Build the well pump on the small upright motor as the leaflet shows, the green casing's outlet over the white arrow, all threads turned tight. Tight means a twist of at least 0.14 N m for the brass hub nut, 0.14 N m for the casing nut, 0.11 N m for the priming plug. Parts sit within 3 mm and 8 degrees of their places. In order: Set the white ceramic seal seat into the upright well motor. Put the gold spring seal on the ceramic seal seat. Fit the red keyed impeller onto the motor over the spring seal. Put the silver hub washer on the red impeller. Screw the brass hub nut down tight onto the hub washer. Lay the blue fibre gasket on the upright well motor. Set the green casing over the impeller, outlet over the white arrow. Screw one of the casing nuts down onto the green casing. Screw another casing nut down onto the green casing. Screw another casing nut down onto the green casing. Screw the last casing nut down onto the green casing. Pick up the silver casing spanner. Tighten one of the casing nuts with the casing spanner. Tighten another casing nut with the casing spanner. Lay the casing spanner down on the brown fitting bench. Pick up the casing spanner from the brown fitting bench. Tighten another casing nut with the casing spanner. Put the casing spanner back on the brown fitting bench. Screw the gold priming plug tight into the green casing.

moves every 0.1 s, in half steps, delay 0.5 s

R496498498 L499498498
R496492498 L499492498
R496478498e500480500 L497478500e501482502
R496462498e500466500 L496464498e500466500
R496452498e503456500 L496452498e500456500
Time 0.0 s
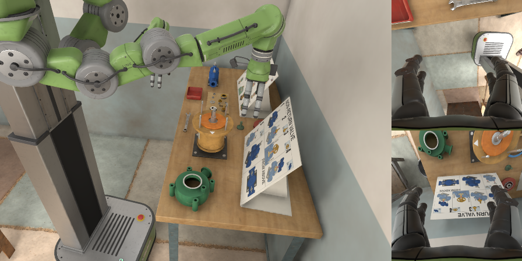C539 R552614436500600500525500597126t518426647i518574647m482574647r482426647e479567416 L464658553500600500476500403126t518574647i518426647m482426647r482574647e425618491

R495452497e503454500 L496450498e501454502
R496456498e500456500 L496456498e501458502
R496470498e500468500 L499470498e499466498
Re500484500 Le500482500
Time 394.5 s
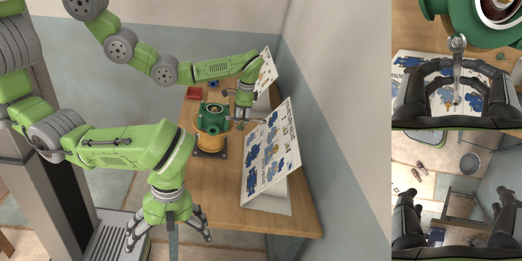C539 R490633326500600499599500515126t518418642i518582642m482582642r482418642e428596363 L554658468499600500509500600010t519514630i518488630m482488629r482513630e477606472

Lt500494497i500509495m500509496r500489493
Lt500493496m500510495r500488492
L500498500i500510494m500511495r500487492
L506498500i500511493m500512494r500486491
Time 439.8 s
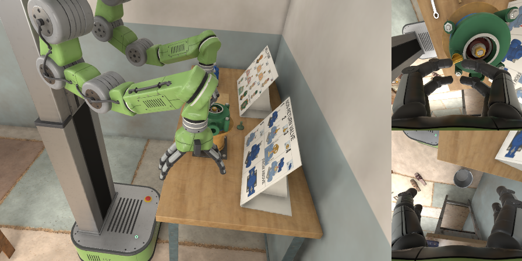C539 R503633374500600499599500516126t518418642i518582642m482582642r482418642e441596412 L515648481499600493599500490013t518515630i518485631m482485630r482515630e449610515

L506498513500398500500e500502500
L503500513500396500500e501502502
L500500516500396500500e500500500
L499504514500404500500t500497500i500503499m500502500r500498500
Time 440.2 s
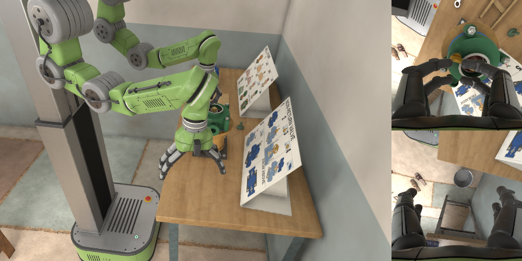C539 R503633374500600499599500516126t518418642i518582642m482582642r482418642e441596412 L519648481504600495578500563013t518515630i518485631m482485630r482515630e450613514

L498514510500440500500t500495500i500506499m500505500r500495500e502506499
L498520504500480500500e497506503
L498516501t500496500i500505500m500505500r500495500
L498508501500508500500t500497500i500500501m500505500r500495500
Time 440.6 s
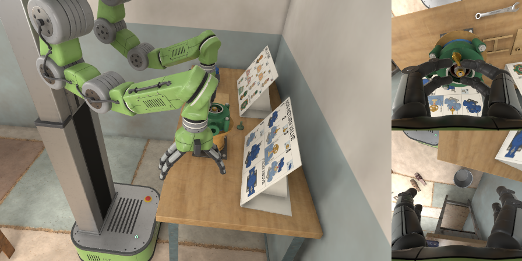C539 R503633374500600499599500516126t518418642i518582642m482582642r482418642e441596412 L520648484507600499511500599013t518515630i518485631m482485630r482515630e449613514

L499502496500544500500t500502500i500499500m500505500r500495500
L496502490500582500500m500505500r500495500
L494500487499600498500t500495497i500511494m500508495r500492495
L492498488497604500500t500486491i500521486m500517486r500483486
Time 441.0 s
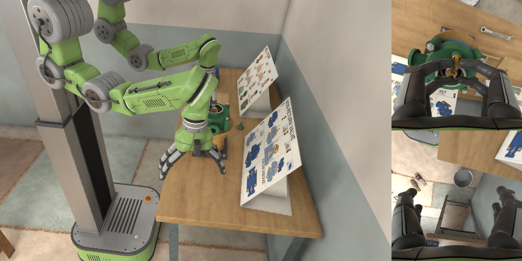C539 R503633374500600499599500516126t518418642i518582642m482582642r482418642e441596412 L520652485507600501484500599004t518510630i518490630m482490630r482510630e449615514

L489498491500604500500t500482487i500528479m500523479r500476479
L488498492499604498500m500523481
L488498495499604498500t501483488i500526480m500523482r500477482
L485498498500602500500
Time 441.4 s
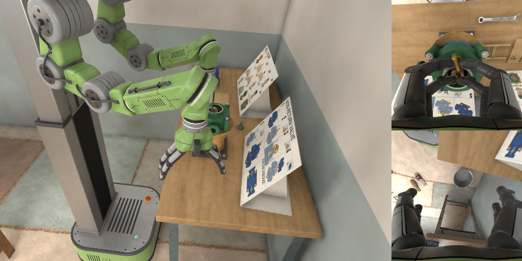C539 R503633374500600499599500516126t518418642i518582642m482582642r482418642e441596412 L520652483506600498535500594005t518511630i518489631m482494631r482506631e448613515

L484498500500602500500
L484498503500604500500
L484498506499604498500
L487498509499604498500
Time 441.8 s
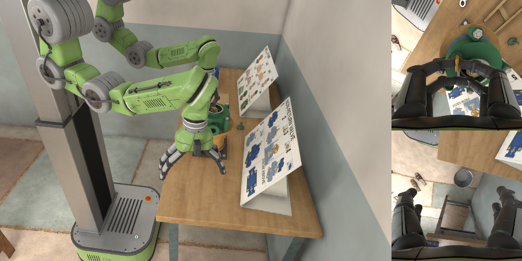C539 R503633374500600499599500516126t518418642i518582642m482582642r482418642e441596412 L517653481503600493591500541001t518508630i518491630m482495629r482505629e447610515

L486498512500604500500
L488498513500602500500e500490500
L492500515499602498500e502500499
L495500515499596498500e500500500
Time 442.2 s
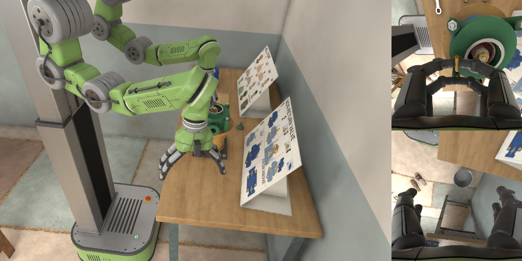C539 R503633374500600499599500516126t518418642i518582642m482582642r482418642e441596412 L514652481497600493594500465001t519508630i518491630m482495629r482505629e447605516

L496498511500562500500e502498499
Le504500499
hold
hold
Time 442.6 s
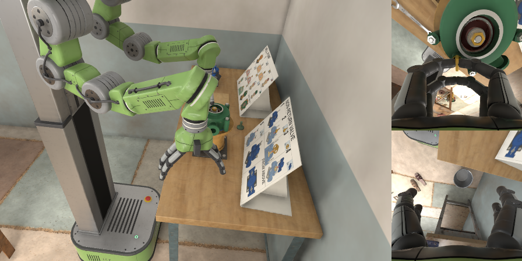C539 R503633374500600499599500516126t518418642i518582642m482582642r482418642e441596412 L512653483493600497542500409001t519508630i518491630m482495629r482505629e446603516

Lt499487490i500521485m500518487r500482487
L500496503t500495497i500508496m500507496r500493496
L500490503t500501500i500500501m500500501r500500501
L498482501499494498500i500499500m500499500r500501500
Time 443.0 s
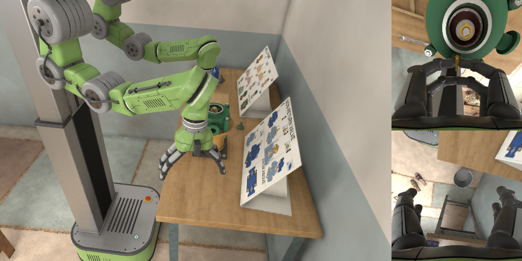C539 R503633374500600499599500516126t518418642i518582642m482582642r482418642e441596412 L511652484493600499516500401001t519508630i518491631m482495629r482505629e446603516

L502478496499456498500t500502499i500498499m500498499r500501499
L502482490500418500500t500502499i500498499m500498499r500502499
L504492489501400502500t500506500i500494500m500494500r500507500
L508496491501396502500t500504500i500495500m500494501r500507501
L509500492500396500500m500495501r500506501
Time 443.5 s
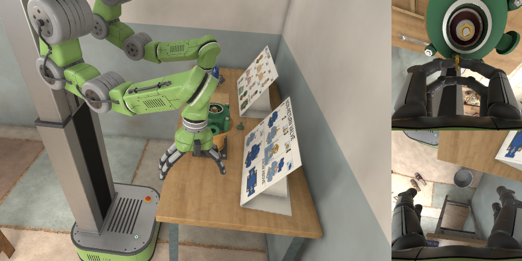C539 R503633374500600499599500516126t518418642i518582642m482582642r482418642e441596412 L511651484493600499517500401003t519510631i518491632m482494630r482506630e446602516

L510500494500398500500m500497501e503518500
L511498498500398500500
L511498501500396500500
L511500504500396500500e504516499
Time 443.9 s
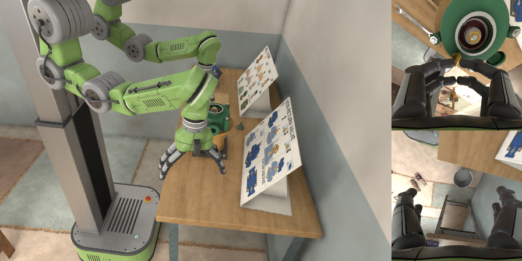C539 R503633374500600499599500516126t518418642i518582642m482582642r482418642e441596412 L513649482495600495570500429010t519514630i518487631m482490629r482510629e448606515

L512500505500396500500t499500500
L511500509500398500500
L509498511500398500500e504508499
L506498513500398500500e500500500
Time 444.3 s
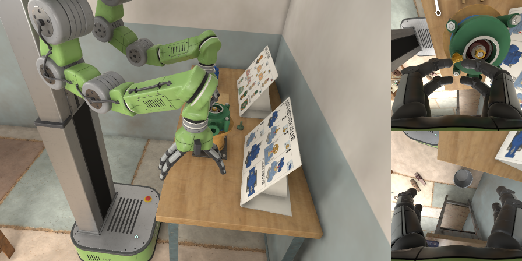C539 R503633374500600499599500516126t518418642i518582642m482582642r482418642e441596412 L516648481500600493600500499014t519515630i518485631m482486630r482515630e449611515

L505500514500396500500e500500500
L500502516500396500500e502500499
L499504514500404500500t500497500i500503499m500502500r500498500
L498512510500440500500t500495500i500505499m500505500r500495500e500506500
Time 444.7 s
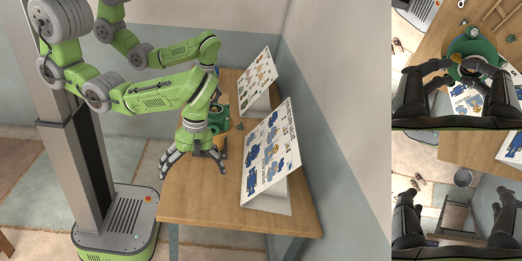C539 R503633374500600499599500516126t518418642i518582642m482582642r482418642e441596412 L519649482504600495571500570014t518515630i518485631m482486630r482515630e450613514

L498520504i500505500
L498518501500498500500t500496500i500505500m500505500r500495500
L500508500500508500500t500497500i500504500m500505500r500495500
L498502494500544500500t500502500i500499500m500505500r500495500
